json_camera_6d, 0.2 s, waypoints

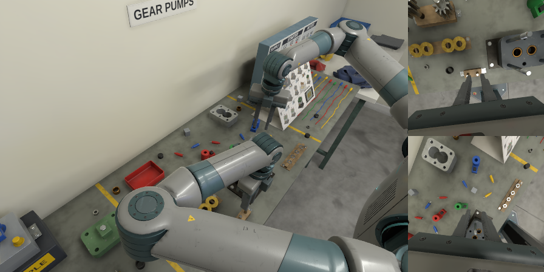R 225 -45 912, -2 68 73, 94 27 -23, 34. L 146 222 774, -5 73 68, 66 -49 57, 27. Base. Camera 777, 4 -72 -69
{"right": {"position": [0.225, -0.045, 0.912], "rotation": [0.348, -0.685, 0.640, 0.937, 0.265, -0.225], "gripper": 0.034}, "left": {"position": [0.146, 0.222, 0.774], "rotation": [-0.754, -0.475, 0.454, 0.656, -0.495, 0.570], "gripper": 0.027}, "base": [0.000, 0.000, 0.000]}

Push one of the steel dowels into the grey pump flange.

{"right": {"position": [0.228, -0.077, 0.950], "rotation": [0.729, -0.493, 0.475, 0.685, 0.520, -0.511], "gripper": 0.034}, "left": {"position": [0.150, 0.226, 0.783], "rotation": [-0.753, -0.477, 0.453, 0.656, -0.500, 0.566], "gripper": 0.027}, "base": [0.000, 0.000, 0.000]}
